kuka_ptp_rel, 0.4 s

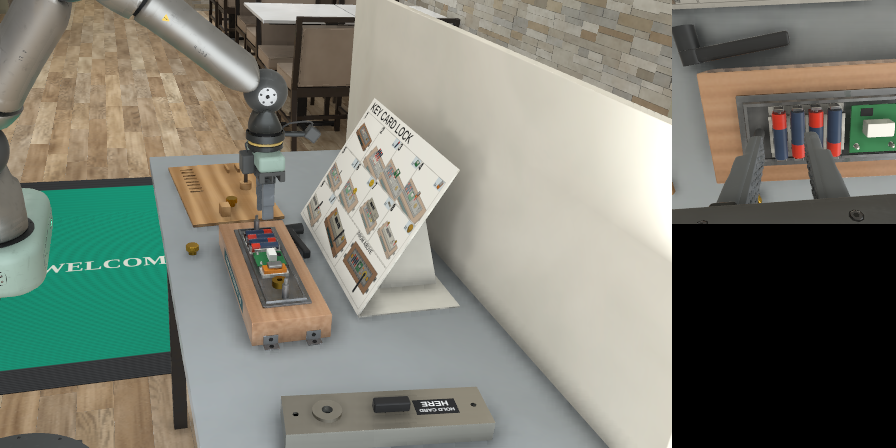R joints 28 28 18 101 -10 52 -8, 540 -125 111, 2 0 -100, 3 -100 0, 32. Torso joints 512. Base. Camera 286 -1308 656, 29 86 -43, 96 -29 6

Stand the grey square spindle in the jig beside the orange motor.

PTP_REL {A1 -11.16, A2 -0.47, A3 1.10, A4 0.94, A5 -0.69, A6 0.01, A7 11.88}
